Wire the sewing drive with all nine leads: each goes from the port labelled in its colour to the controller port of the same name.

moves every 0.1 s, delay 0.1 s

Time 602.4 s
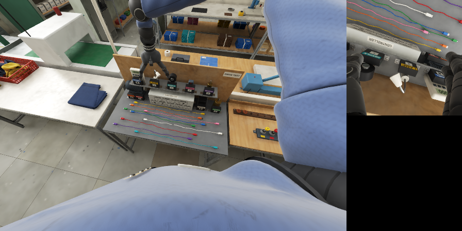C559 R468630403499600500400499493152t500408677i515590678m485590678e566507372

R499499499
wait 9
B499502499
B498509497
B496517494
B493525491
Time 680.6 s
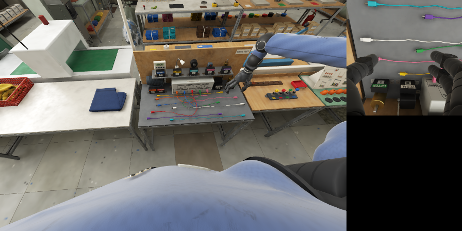C559 R621672411499600500400499497098t500439677i515560678m485560678e670550320

R496513515503517502500i500488496m500488497
R496514516503518502500t500506496i500488489m500488490
R496514516503517502500t500509489i500487483m500487484
R496514516503517502500t500511484i500489487m500489486
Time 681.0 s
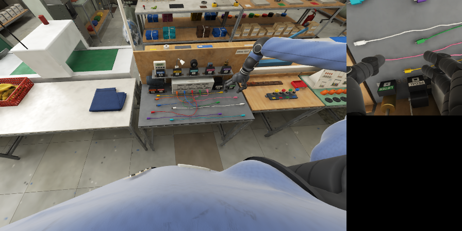C559 R620679418497600504402497521069t500452676i515543674m485544674e667554323

R496513517504518502500t500511486i500490492m500490491e493511509
R496512517504518501500t500508492i500497498m500496497e492510509
R496511518504517501500t500505497i500496499m500496499e491511510
R495511519504517501500t500504500i500497500m500496500
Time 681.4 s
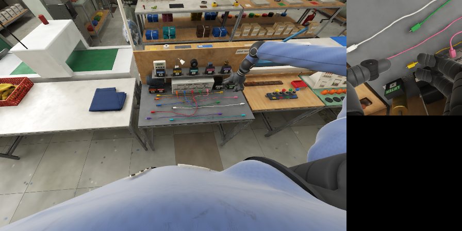C559 R619685426497600509412493546042t500466659i515530660m485531660e664558327

R495513518504518500500t500504500
R496512518504518500500t500499502i500495498m500495498
R497513517504517500500t500502500i500499500m500499500
R496514515504517500500
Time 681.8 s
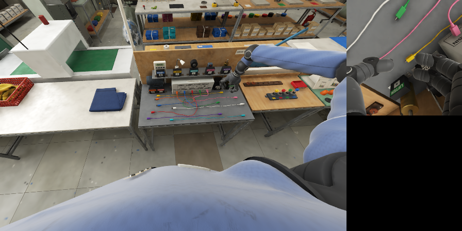C559 R618692434499599514428489568034t500470659i515527660m485527660e660564331

R497516514503518500500t500502499
R498516513504517500500
R497518512504517499500m500501500
R498519511504518499500e485515512
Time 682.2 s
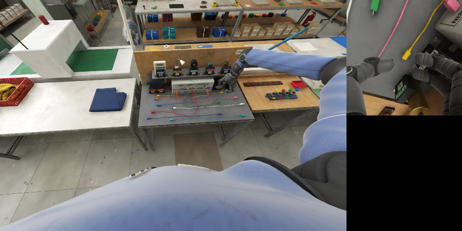C559 R617700442503598518448486584032t500472659i515527660m485526660e655570335

R497518510504517499500
R499514508503514498500
R498511505502510499500
R499505502501505499500
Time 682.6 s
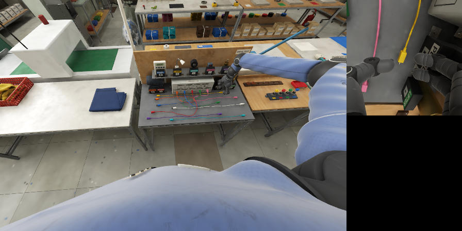C559 R617708446509597521471482594032t500472659i515526660m485527660e650576339

R501505500i500503502
hold
Ri500504503m500501501
R501503500i500505503
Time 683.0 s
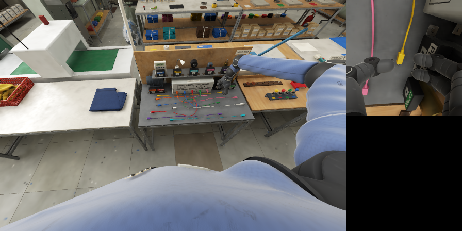C559 R616709448510597523475480595031t500472659i515524658m485526659e650577340

R502498500497498499500i500505504
R502492499497495499500i500506504
R502490499497490499500m500502501
R503490498497485498500m500501500
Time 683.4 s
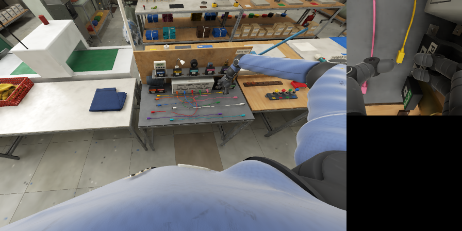C559 R617707447509597523471481594033t500472659i515527661m485527660e651576339

R504491496497483498500i500499499m500500499
R504494496497482499500i500498498m500499500
R505496498497482499500e497494504
R506497499498482499500e497494505
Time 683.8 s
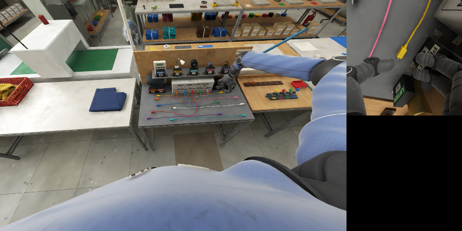C559 R619705446506598520448485584034t500472659i515529661m485527660e652573338

R506498498498482499500i500499500
R506499498498483499500
R505500499498483498500
R504501499498483498500
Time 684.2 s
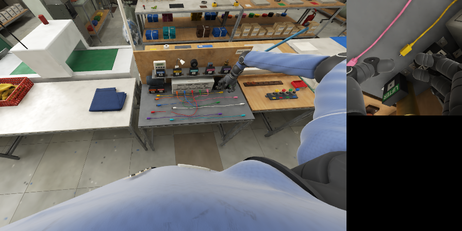C559 R621705446502598518427489568033t500472659i515527660m485527660e652569338

R504502499498483498500
R504502500499482498500
R503503501499482498500
R503503500499483497500e490499509
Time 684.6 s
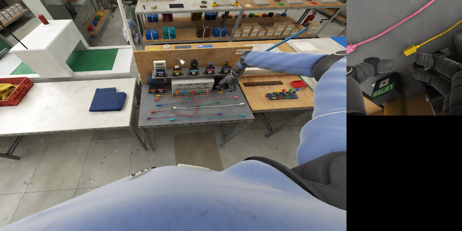C559 R624706447500599516411493546033t500472659i515527660m485527660e651569340

R502503501499483497500
R502503501499483498500
R500505500499483498500
R500504501500483497500
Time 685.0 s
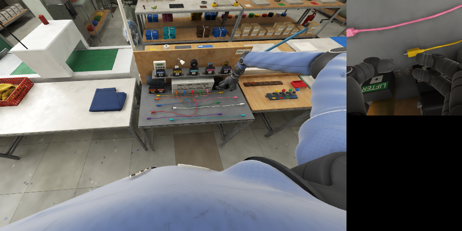C559 R625709447500599514402497520033t500472659i515527660m485527660e648568343

R500503500500485498500
R500501500500489499500
R499499500500494499500
hold
